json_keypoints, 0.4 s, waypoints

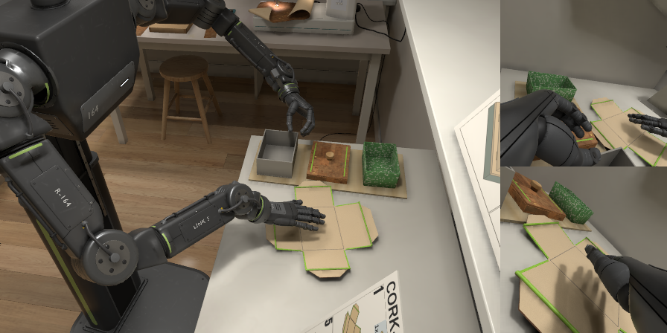R 496 55 809, 16 15 -98, 87 45 21, 24, tips 47 87 62, 22 118 85, 3 129 86, -15 121 82, -33 101 74. L 453 327 909, -2 -88 -47, -100 2 0, 21, tips 12 -23 104, 18 -56 105, 3 -56 105, -10 -57 102, -23 -59 92. Base. Camera 632 -608 1602, -25 71 -66, 95 30 -3
{"right": {"points": [476.9, 36.3, 925.8, 476.6, 44.7, 804.1, 514.6, 64.5, 813.3], "thumb": [47.0, 87.0, 62.4], "index": [22.3, 118.1, 84.5], "middle": [3.1, 128.7, 85.7], "ring": [-14.9, 121.3, 82.3], "little": [-32.9, 101.3, 74.2]}, "left": {"points": [455.1, 432.5, 965.3, 432.5, 327.0, 909.1, 473.6, 326.1, 909.1], "thumb": [12.4, -22.5, 104.4], "index": [17.6, -56.1, 105.3], "middle": [3.4, -56.5, 105.5], "ring": [-10.5, -57.4, 102.2], "little": [-23.1, -58.9, 91.5]}, "base": [0.0, 0.0, 0.000]}

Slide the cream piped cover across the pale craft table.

{"right": {"points": [476.4, 36.1, 912.6, 476.0, 44.4, 790.9, 514.1, 64.3, 800.1], "thumb": [47.0, 86.9, 62.5], "index": [22.8, 120.8, 80.8], "middle": [3.2, 128.8, 85.7], "ring": [-14.9, 120.8, 82.0], "little": [-33.2, 102.9, 71.5]}, "left": {"points": [455.0, 432.1, 965.7, 432.3, 326.5, 909.5, 473.6, 325.6, 909.6], "thumb": [12.4, -22.3, 104.5], "index": [17.6, -56.2, 105.3], "little": [-23.1, -58.7, 91.5]}, "base": [0.1, -0.2, 0.000]}
